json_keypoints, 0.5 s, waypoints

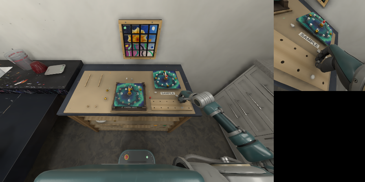R 479 -342 838, 1 0 -100, 100 0 1, 4, tips 16 37 124, 24 54 126, 6 57 125, -10 42 56, -22 42 51. Base. Head 0 54. Camera 125 -5 1455, 59 0 -81, 0 -100 0
{"arm": {"points": [478.3, -342.5, 957.8, 467.1, -341.9, 837.8, 490.9, -342.0, 837.9], "thumb": [15.5, 36.9, 124.2], "index": [23.9, 54.3, 125.5], "middle": [5.8, 57.1, 125.4], "ring": [-10.0, 42.5, 55.9], "little": [-21.8, 41.6, 50.9]}, "base": [0.0, 0.0, 0.000], "head": [-0.001, 0.941]}

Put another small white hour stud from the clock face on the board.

{"arm": {"points": [478.5, -342.5, 956.8, 461.6, -341.9, 836.7, 496.9, -342.0, 836.9], "thumb": [15.4, 29.8, 124.3], "index": [24.1, 63.0, 125.5], "middle": [5.8, 65.0, 125.5], "ring": [-10.0, 42.6, 57.3], "little": [-21.6, 41.1, 52.4]}}
